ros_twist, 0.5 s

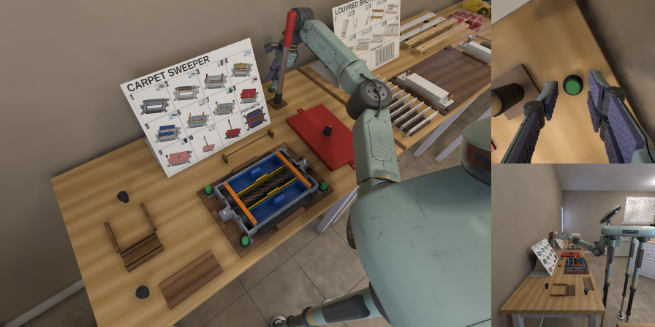R 907 9 50, 4 26 -97, 99 -17 0, 35. Base. Camera 108 360 694, 55 -17 -82, -26 -96 2

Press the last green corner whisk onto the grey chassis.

twist: {linear: {x: -0.001, y: 0.000, z: -0.034}, angular: {x: 0.00, y: 0.00, z: 0.00}}
gripper: {position: 0.035}
cmd_vel: {linear: {x: 0.000, y: 0.000}, angular: {z: 0.000}}
